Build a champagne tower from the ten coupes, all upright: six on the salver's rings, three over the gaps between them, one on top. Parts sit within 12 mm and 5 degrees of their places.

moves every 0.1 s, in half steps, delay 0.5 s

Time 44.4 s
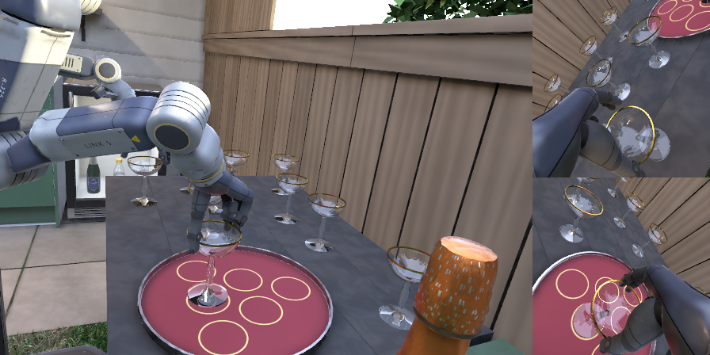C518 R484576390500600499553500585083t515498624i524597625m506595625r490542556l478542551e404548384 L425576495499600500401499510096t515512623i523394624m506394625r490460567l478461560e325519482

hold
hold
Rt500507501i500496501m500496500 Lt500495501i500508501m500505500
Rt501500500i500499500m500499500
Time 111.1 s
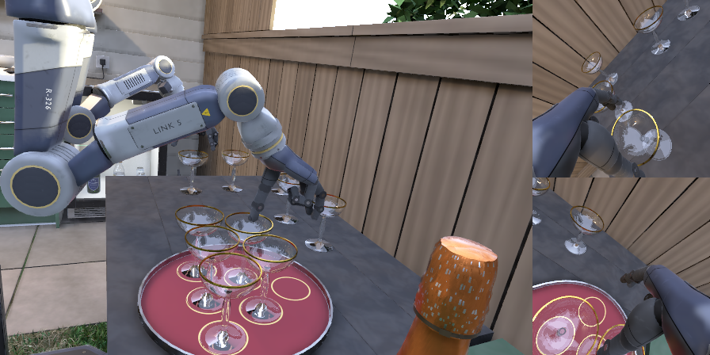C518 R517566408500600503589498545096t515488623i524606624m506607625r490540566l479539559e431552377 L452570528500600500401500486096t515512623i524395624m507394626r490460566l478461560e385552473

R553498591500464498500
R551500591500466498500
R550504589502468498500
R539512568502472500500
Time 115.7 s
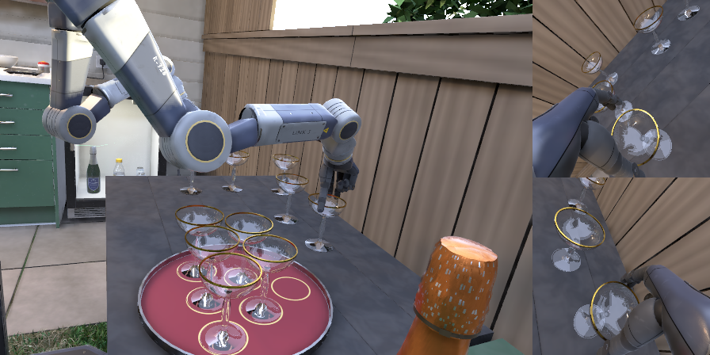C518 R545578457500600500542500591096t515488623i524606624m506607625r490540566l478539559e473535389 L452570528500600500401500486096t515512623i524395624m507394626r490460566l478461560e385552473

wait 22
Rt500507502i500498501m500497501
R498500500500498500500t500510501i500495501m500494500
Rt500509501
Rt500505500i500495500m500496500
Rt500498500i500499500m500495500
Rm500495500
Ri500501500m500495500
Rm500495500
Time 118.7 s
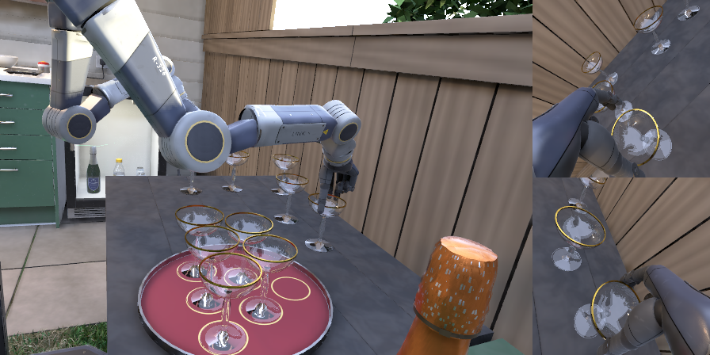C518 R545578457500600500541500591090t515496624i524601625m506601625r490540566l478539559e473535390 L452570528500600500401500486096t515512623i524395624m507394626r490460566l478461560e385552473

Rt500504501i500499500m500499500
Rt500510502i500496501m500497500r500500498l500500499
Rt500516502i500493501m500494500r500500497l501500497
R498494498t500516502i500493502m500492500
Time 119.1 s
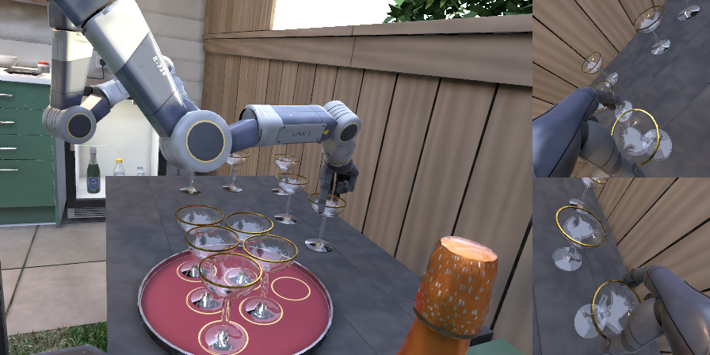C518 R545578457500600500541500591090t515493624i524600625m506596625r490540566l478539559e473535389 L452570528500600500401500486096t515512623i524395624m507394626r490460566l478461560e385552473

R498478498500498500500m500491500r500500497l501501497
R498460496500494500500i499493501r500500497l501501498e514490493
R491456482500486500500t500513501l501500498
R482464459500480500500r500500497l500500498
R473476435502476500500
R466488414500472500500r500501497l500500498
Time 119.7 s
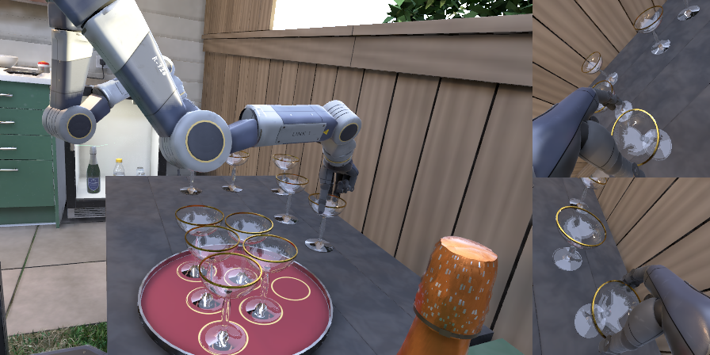C518 R545577457500600500540500592085t515497625i524599626m506596625r490540563l479539556e473535389 L452570528500600500401500486096t515512623i524395624m507394626r490460566l478461560e385552473

R461498406500470500500
R459500406500470500500r500501498l500501498
R461500406500470502500
R461498406498468502500i500495501r500501498
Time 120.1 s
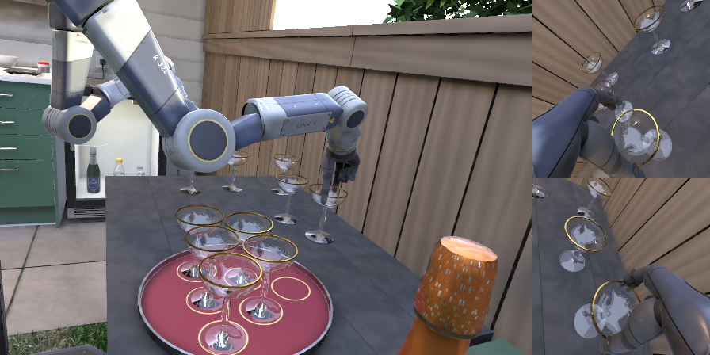C518 R542569449500600500527500596084t516497625i523597626m506596625r490540560l479540554e473536384 L452570528500600500401500486096t515512623i524395624m507394626r490460566l478461560e385552473

R461498408498468502500
R462500412500470502500
R470500428500476502500i500494501r499501499l500501499
R479500449498484502500
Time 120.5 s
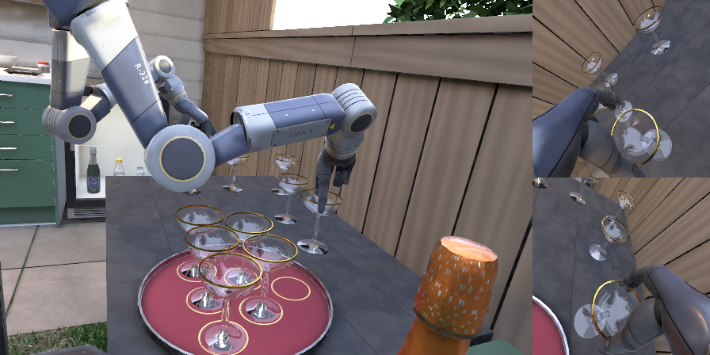C518 R533569429501600501505499600084t516497625i523597626m506596625r490541557l479541552e467540375 L452570528500600500401500486096t515512623i524395624m507394626r490460566l478461560e385552473

R487498473
R494498492500498500500
hold
hold
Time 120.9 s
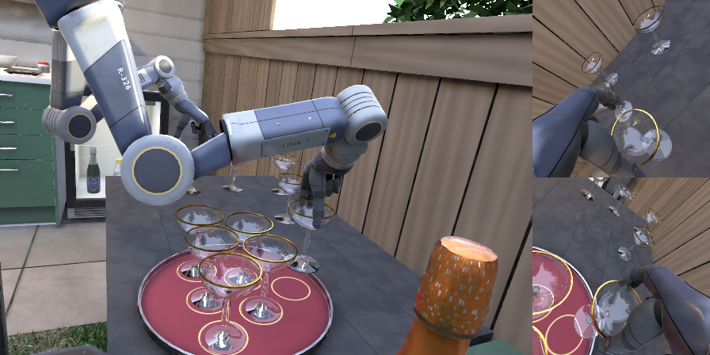C518 R526569410500600501484499599084t516497625i524597626m506596625r490542556l478541551e464542369 L452570528500600500401500486096t515512623i524395624m507394626r490460566l478461560e385552473

hold
hold
hold
hold
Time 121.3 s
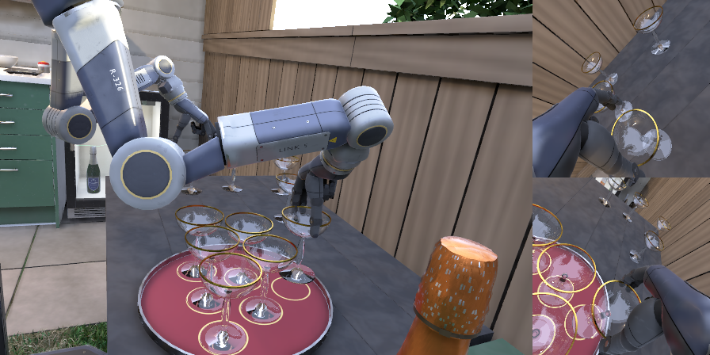C518 R525569407500600501481500598084t516497625i524597626m506596625r490543556l478542551e463542368 L452570528500600500401500486096t515512623i524395624m507394626r490460566l478461560e385552473

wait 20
Rt499513501
hold
hold
hold
R494512500
R492526498
R492530498498500502500
R492526498
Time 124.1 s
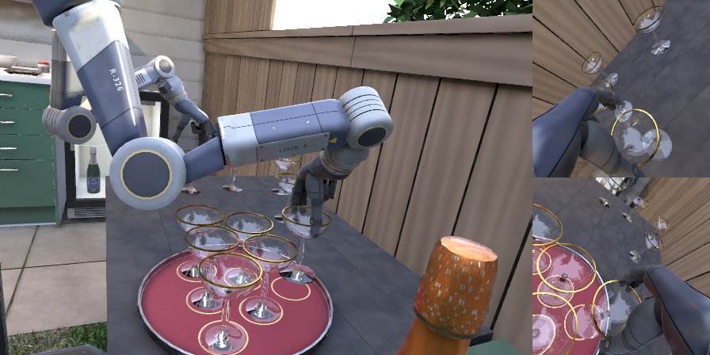C518 R525569407500600500481500598084t515497624i524597626m506596625r490543556l478542551e463542368 L452570528500600500401500486096t515512623i524395624m507394626r490460566l478461560e385552473

R494520498
R496512498
hold
R498500500
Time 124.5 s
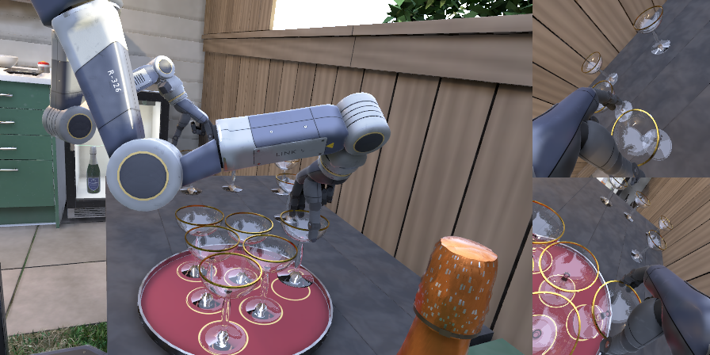C518 R524574407500600500481500598084t515497624i524597626m506596625r490543556l478542551e461543368 L452570528500600500401500486096t515512623i524395624m507394626r490460566l478461560e385552473

hold
hold
hold
Rt501513502
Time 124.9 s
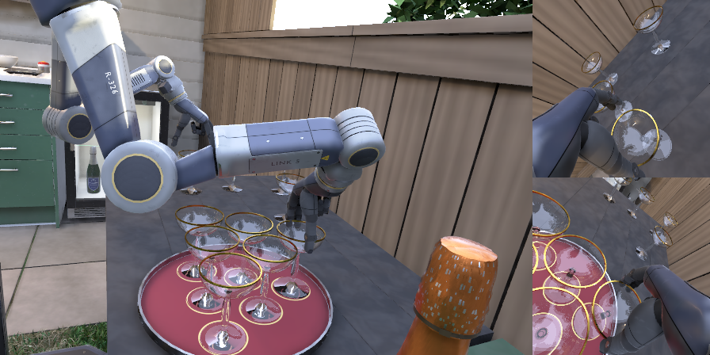C518 R523577406499600500481500598084t515497624i524597626m506596625r490543556l478542551e460544368 L452570528500600500401500486096t515512623i524395624m507394626r490460566l478461560e385552473

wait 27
Rt502513501i499495501
hold
hold
hold
R498500500500498500500t500509501i500496501m500494500
Rt500503500i500498500m500498500
Rt500499500i500501500m500501500
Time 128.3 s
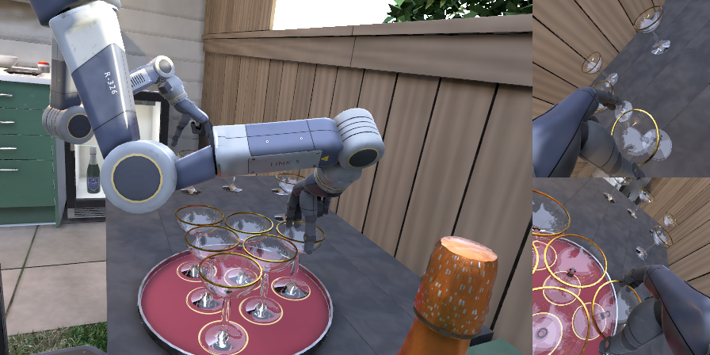C518 R523577406499600500481500598084t516497625i523597626m506595625r490543556l478542551e460544368 L452570528500600500401500486096t515512623i524395624m507394626r490460566l478461560e385552473

R498496500t500498500i500502500m500502500
R498478500t500497500m500504500
R500458502500502500500t500497500i500502500m500505500
R499452518500506500500t499493499i500506499m500509500r500500503l500498504
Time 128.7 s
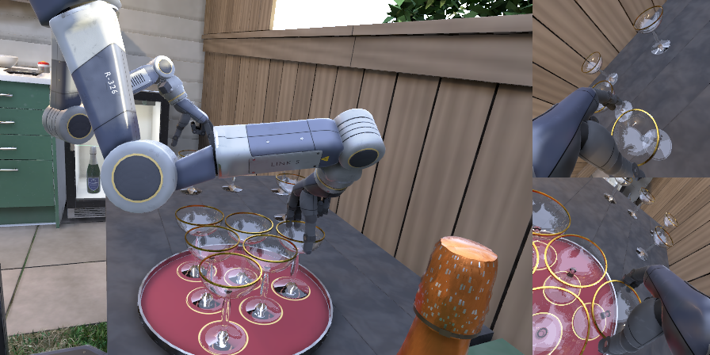C518 R523577407499600500480500598085t517496624i523597626m506596625r490543556l478542551e460544368 L452570528500600500401500486096t515512623i524395624m507394626r490460566l478461560e385552473

R500458538500510500500r500499503l500499503
R501474566500512500500r500498507l501498506
R501486590500514500500t499500500r500499503l501499503
R501494602500516500500r500500502
R503496604500516498500r500500502l500500502
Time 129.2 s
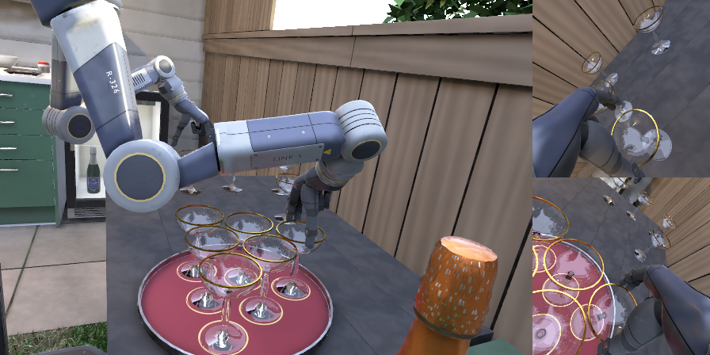C518 R523571407499600500481500598093t517492624i523601626m506600625r490543556l478542551e462543369 L452570528500600500401500486096t515512623i524395624m507394626r490460566l478461560e385552473

R501498602502516498500
R501500602502518498500r500500502
R501500602500518498500r500500502l501500502
R503498604500516498500r500500502
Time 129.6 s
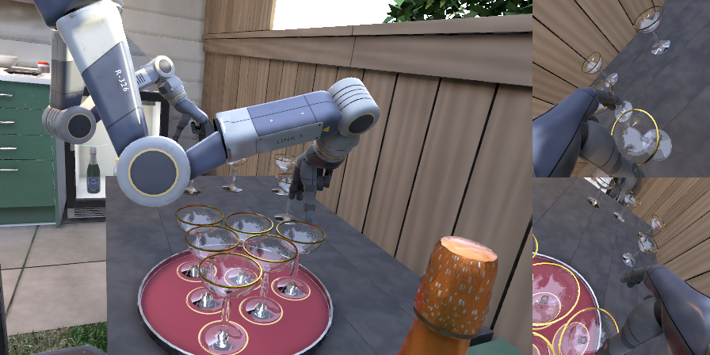C518 R524566426499600499492501600096t515488623i523606624m506606625r490541561l478539556e464542374 L452570528500600500401499486096t515512623i524395624m507394626r490460566l478461560e385552473

R503498604502516500500e524478539
R503498602502516500500r500499501
R503498600502516498500
R501498602502516498500
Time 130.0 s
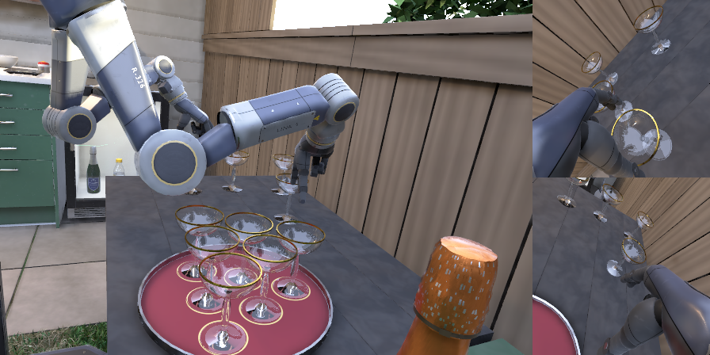C518 R525566449499600499505501600096t515488623i523606624m506607625r490541564l478539558e468540382 L452570528500600500401500486096t515512623i524395624m507394626r490460566l478461560e385552473

R501500600500516498500
R501504592500516498500
R503514566502514498500
R502522538502510498500
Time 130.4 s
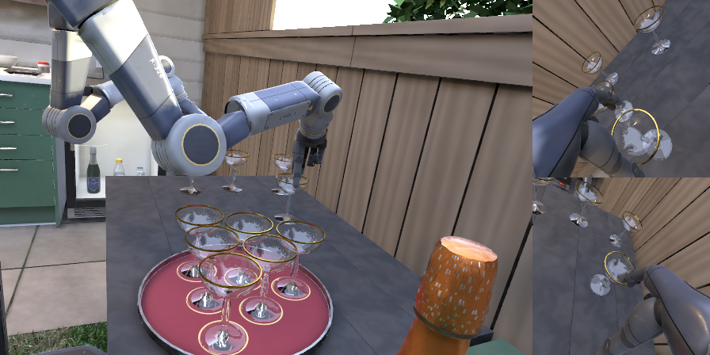C518 R526566469499600499515501599096t515488623i523606624m506607625r490540566l479539559e473535393 L452570528500600500401500486096t515512623i524395624m507394626r490460566l478461560e385552473

R499516514
hold
hold
hold
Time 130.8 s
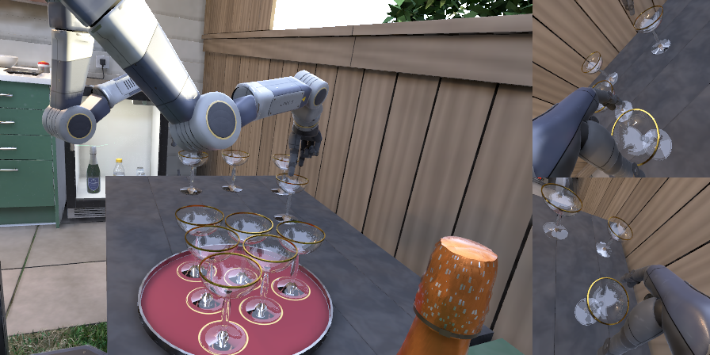C518 R526567490499600499527501596096t515488623i523606624m506607625r490540566l479539559e475528405 L452570528500600500401500486096t515512623i524395624m507394626r490460566l478461560e385552473

hold
hold
R500498496
hold
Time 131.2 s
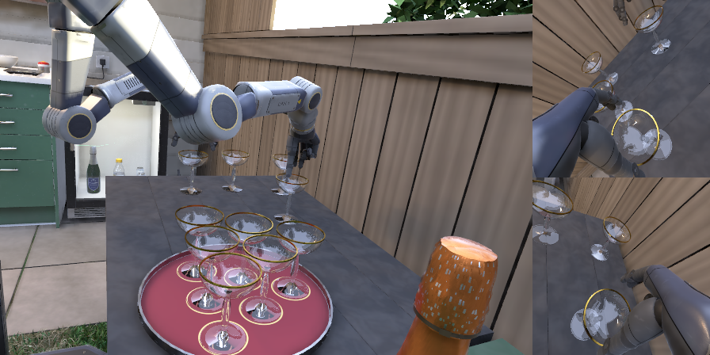C518 R526570493500600500530500596096t515488623i523606624m506607625r490540566l479539559e475528406 L452570528500600500401500486096t515512623i524395624m507394626r490460566l478461560e385552473

hold
R500500498
hold
hold
hold
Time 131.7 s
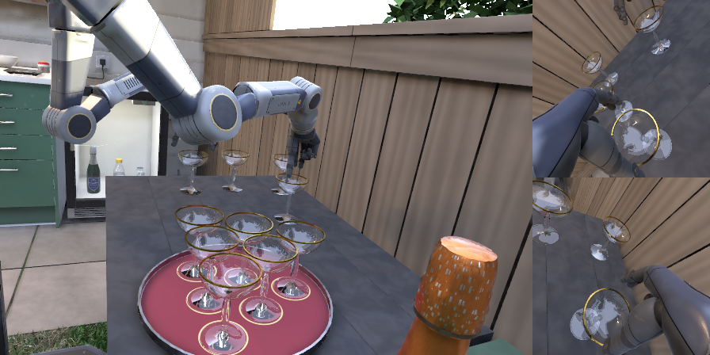C518 R526570493500600500530500596096t515488623i523606624m506607625r490540566l479539559e475528406 L452570528500600500401500486096t515512623i524395624m507394626r490460566l478461560e385552473

hold
hold
R498498498
hold
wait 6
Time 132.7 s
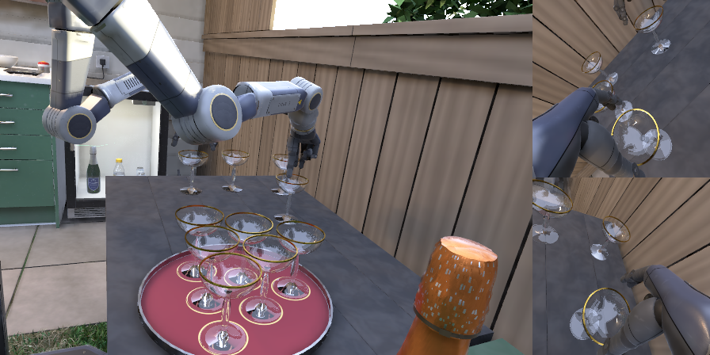C518 R527570493500600500530500596096t515488623i523606624m506607625r490540566l479539559e475527406 L452570528500600500401500486096t515512623i524395624m507394626r490460566l478461560e385552473

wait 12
R498498498
R498500498
R498510498
R498520498
R498526498
R498528496
R498524498
R498516498
R498508498
hold
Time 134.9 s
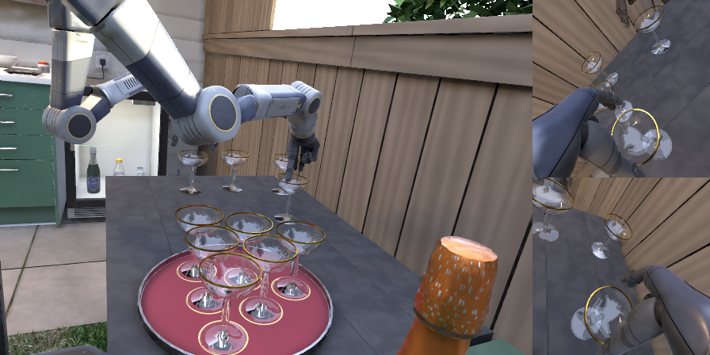C518 R527574493500600500529500596096t515488623i523606624m506607625r490540566l479539559e474528406 L452570528500600500401500486096t515512623i524395624m507394626r490460566l478461560e385552473

hold
hold
hold
hold
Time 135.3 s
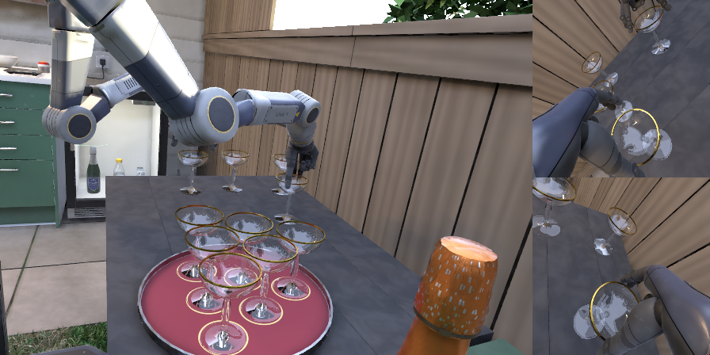C518 R527578493500600500529500596096t515488623i523606624m506607625r490540566l479539559e474529406 L452570528500600500401500486096t515512623i524395624m507394626r490460566l478461560e385552473

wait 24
Rt500504501i500493501m500495500
hold
Ri500494501m500495500
Rt500506500i500495500m500495500
Rt500506500m500495500
Rt500502500i500501500m500495500
Rt500499500m500495500
Rm500495500
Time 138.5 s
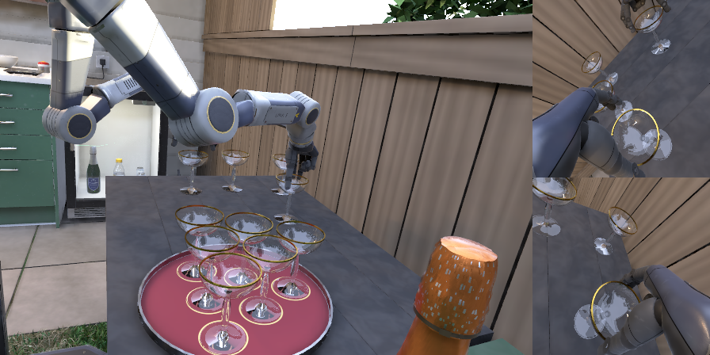C518 R527578493500600500530500596091t515493624i523598626m506600625r490540566l479539559e474529406 L452570528500600500401500486096t515512623i524395624m507394626r490460566l478461560e385552473

Rm501500500
Rt500509501i500497500m500499500
Rt500516502i500494501m500496500r500500497l500500498
R498494498t500518502i500493501m500492500
R498476496500498500500i500493502m500491500r500500497l501500497
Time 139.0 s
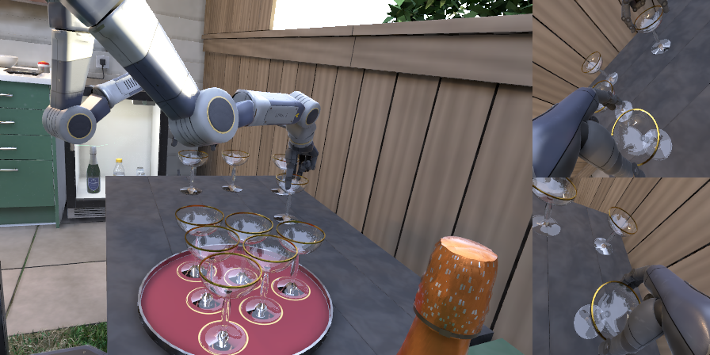C518 R527578493500600500530500596089t515493624i523599626m506595625r490540566l479539559e474529406 L452570528500600500401500486096t515512623i524395624m507394626r490460566l478461560e385552473

R497454488i500491501m500490500r500500497
R488438463500494498500l501501498
R479432435500492500500r500500497l500500498
R476434417500492500500
R477438411500490500500i499493501r500501497l500500498
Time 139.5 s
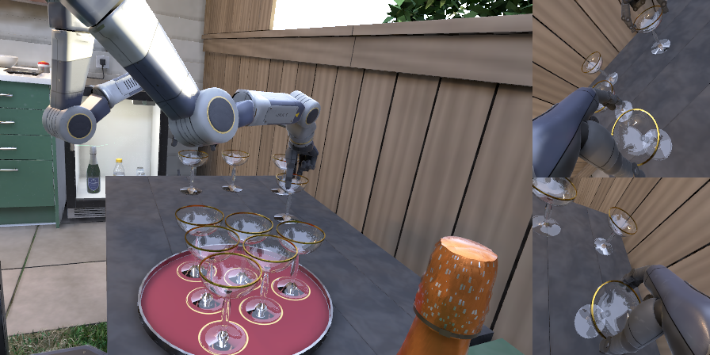C518 R527575492500600500529500596084t515498624i524598626m506596625r490540563l479539557e474529406 L452570528500600500401500486096t515512623i524395624m507394626r490460566l478461560e385552473

R475444409498490502500
R473444406498490502500t501516501r500501498l500501498
R473446406500490502500
R473446406500490502500r500501498l500501498
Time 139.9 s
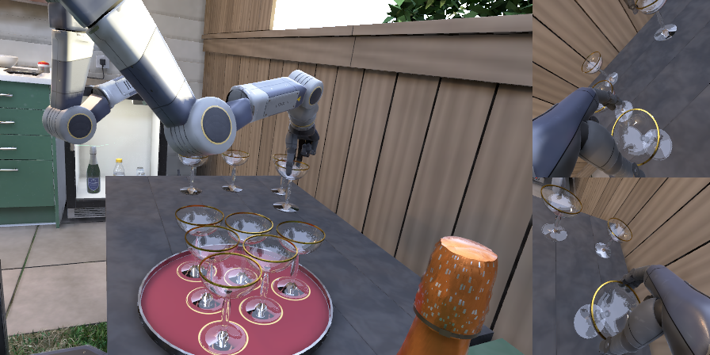C518 R523563481501600500525499597084t515497624i524596625m506595625r490540560l479539555e473534397 L452570528500600500401500486096t515512623i524395624m507394626r490460566l478461560e385552473

R473450404498490500500e496508460
R473454402498490500500
R471460400498490502500r500502499l500501499
R471468398498490502500
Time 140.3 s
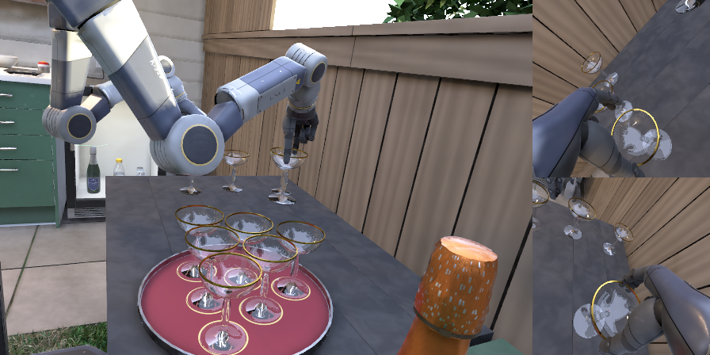C518 R518551461501600501518499598083t515497624i523596625m506595625r490541558l478540553e469538388 L452570528500600500401500486096t515512623i524395624m507394626r490460566l478461560e385552473

R469478396500492502500
R469486396500492502500e483508447
R469494394498490502500e482502429
R469498392498490502500e478500425
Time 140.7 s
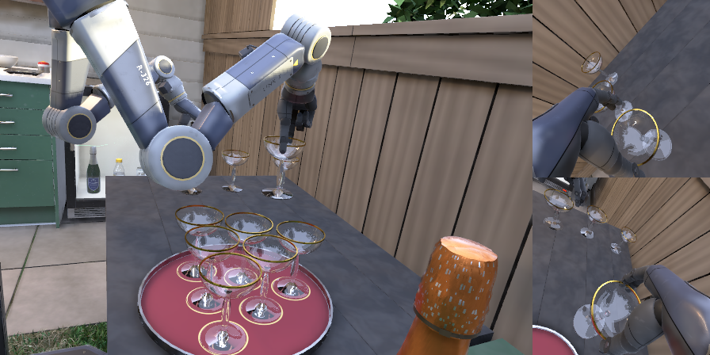C518 R512541440501600500511499599083t515497624i523596625m506595625r490542556l478541551e467541379 L452570528500600500401500486096t515512623i524395624m507394626r490460566l478461560e385552473

R469498392500490502500e472496418
R469498394500490502500e467488404
R469498396498490502500e461480398
R471500400498490500500e457474406
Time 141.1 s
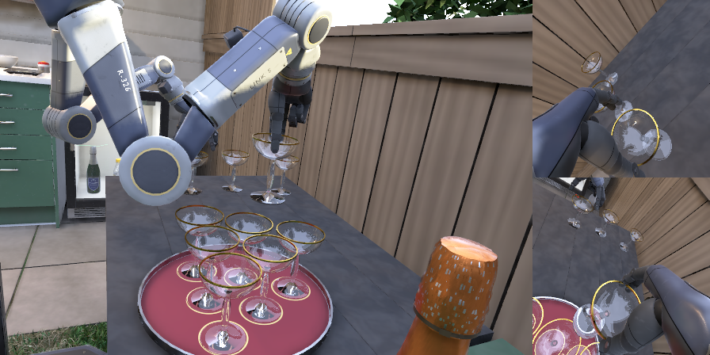C518 R505538418501600500504500600083t515497624i523596625m506595625r490543556l478542551e462543368 L452570528500600500401500486096t515512623i524395624m507394626r490460566l478461560e385552473

R476500419500492500500e460476426
R481498441500496502500t499515501e469480448
R490498469500498502500e485488471
R497498490
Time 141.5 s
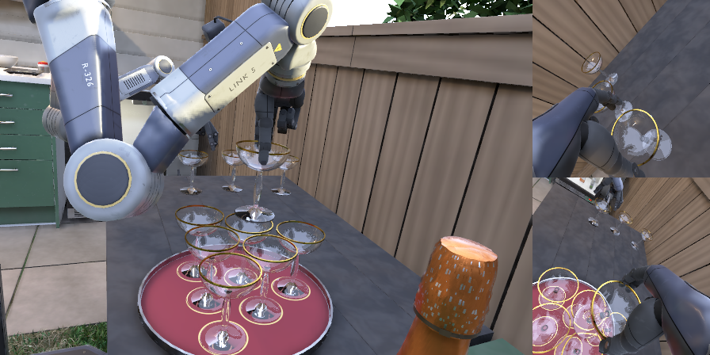C518 R498538393501600500496500600083t516497624i523596625m506595625r490543556l478542551e455541349 L452570528500600500401500486096t515512623i524395624m507394626r490460566l478461560e385552473

hold
hold
hold
hold
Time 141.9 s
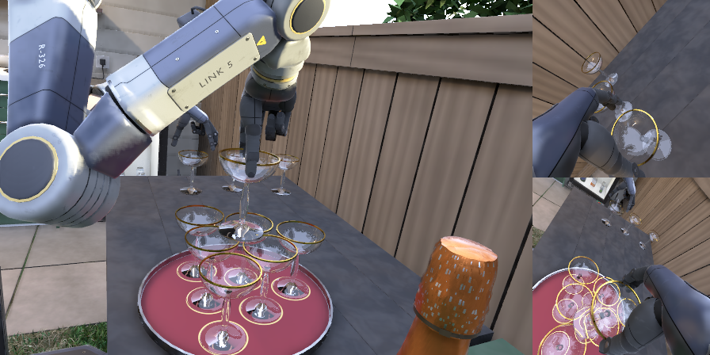C518 R495538382501600500493500600083t515497624i523596625m506595625r490543556l478542551e447537337 L452570528500600500401500486096t515512623i524395624m507394626r490460566l478461560e385552473

hold
R496498502
hold
hold
Rt501515502
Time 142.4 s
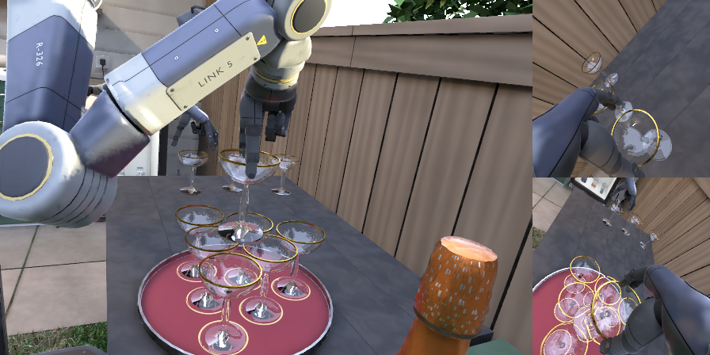C518 R495538382500600500493500600083t515497624i523596625m506595625r490543556l478542551e448537337 L452570528500600500401500486096t515512623i524395624m507394626r490460566l478461560e385552473

hold
hold
hold
hold
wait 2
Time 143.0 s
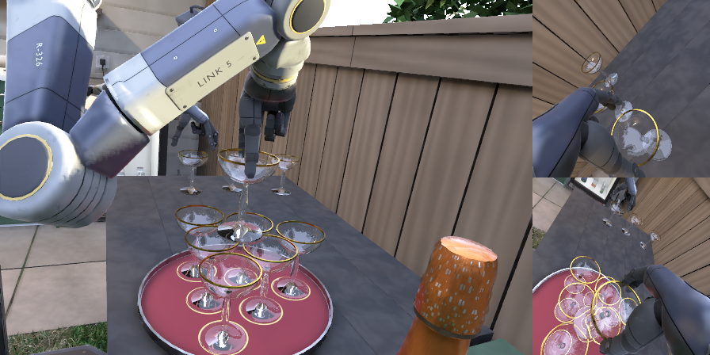C518 R495538382500600500493500600083t515497624i523596625m506595625r490543556l478542551e447537337 L452570528500600500401500486096t515512623i524395624m507394626r490460566l478461560e385552473

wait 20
R498512500e490498493 L498512500
R500526502e481496487 L498524500
R498530502e479496485 L498530500
R498526500498500500500e483494485 L498530500
R498520500e489492487 L498524500
R498512500e493492490 L498516502
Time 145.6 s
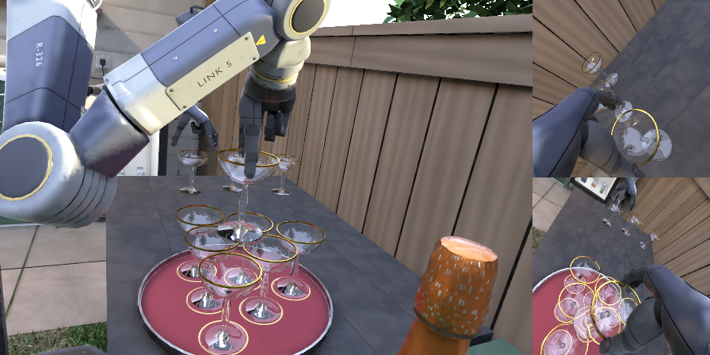C518 R495539382500600500493500600084t515497624i523596625m506595625r490543556l478542551e447537337 L452571528500600500401499486096t515512623i524395624m507394626r490460566l478461560e385552472

L498508502
L498502500
hold
hold
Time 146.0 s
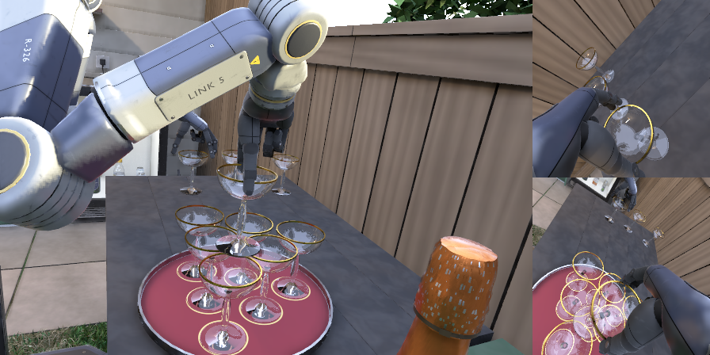C518 R495545382500600499493501600084t515497624i523596625m506595625r490543556l478542551e442536334 L452577528499600500401499486096t515512623i524395624m507394626r490460566l478461560e383552470

hold
hold
hold
hold
hold
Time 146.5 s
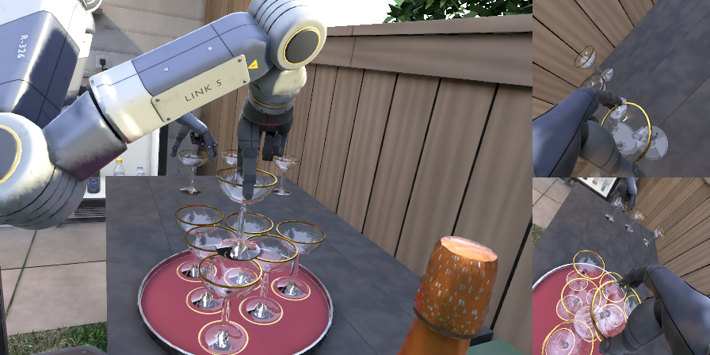C518 R495545382500600499493501600084t515497624i523596625m506595625r490543556l478542551e442535333 L452578528500600500401500486096t515512623i524395624m507394626r490460566l478461560e383552470

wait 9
Rt502515501i500492501
hold
hold
hold
hold
Rt499515502
hold
hold
hold
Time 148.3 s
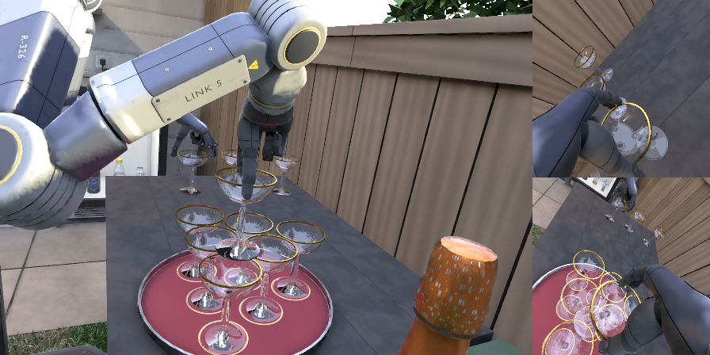C518 R495545382500600500493500600083t516497624i524596625m506594625r490543556l478542551e442535333 L452578528500600500401500486096t515512623i524395624m507394626r490460566l478461560e383552470

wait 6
Rt500511501i500495501m500494500 Lt500490502i500507501m500504500
Rt500504500i500498500m500498500 Li500509501m500505500
Rt500499500i500501500m500501500 Lt500491501
R498496500t500498500i500502500m500502500 Lt500499500i500501500m500504500
R498478500t500497500i500503500m500503500e511480479 Lm500504500
R500456500500504500500t500497500i500504500m500504500e518462461 L498500500500498498500t500501500m500504499
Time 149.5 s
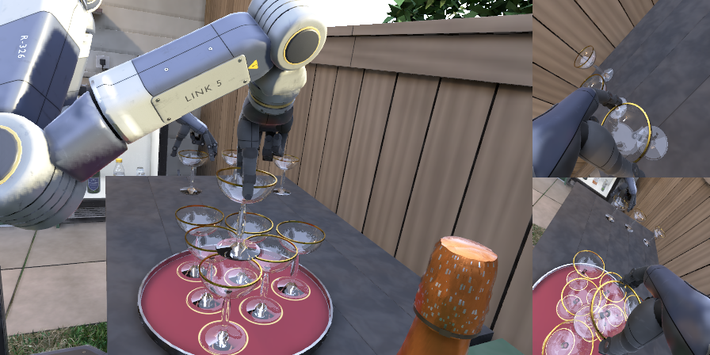C518 R495545382500600499493501600084t515496624i524596625m506594625r490543556l478542551e442535333 L452578528500600500401500486096t515510623i524396625m507395626r490460566l478461560e383552470

R512452491500512500500t500494499i500505500m500509500r500498504l501498504e518454457 Lm500504499
R527458479502520500500i500506499m500508500l500499503e514454461 L498498500500500500500m500505500
R552474463502528500500r500498507l501498506e514464471 Lm500506500
R575488450500534500500r500500504e517474483 Lt500495501i499503501m500502501
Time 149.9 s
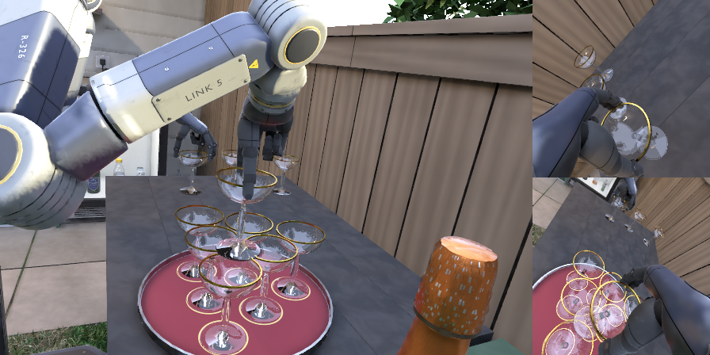C518 R495542382500600499493501600091t515493624i524599625m506597625r490543556l478542551e443534331 L452578528500600500401500486089t515505624i524401625m506401626r490460566l478461560e383552470

R585496442500538500500r500500502l500500502e520478491 Lt500488502i499505501m500503500r500500498l500499498
R587498440500538500500t500501500r500500502l500500502e520478491 L498496500t501482502i499508501m500506500r500500497l501500497
R585498440500538498500t500501500 L498478496500502500500m500508500l501499497
R583496444500536498500 L501458488i500508501r500500497l501499497
